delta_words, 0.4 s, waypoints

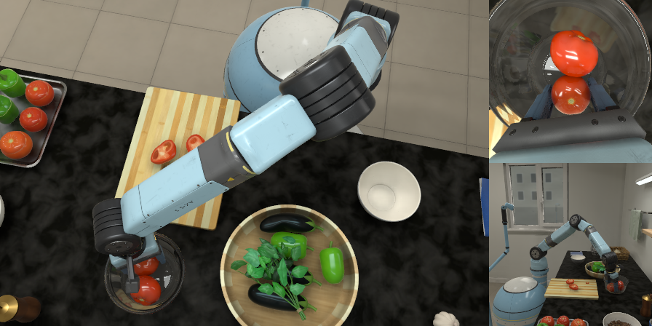R -221 979 125, 4 98 -17, -92 -3 -38, 66. Camera 1010, 1 93 36, 100 -1 0

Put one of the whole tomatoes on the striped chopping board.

R left 1 up 41 away 4 close 2
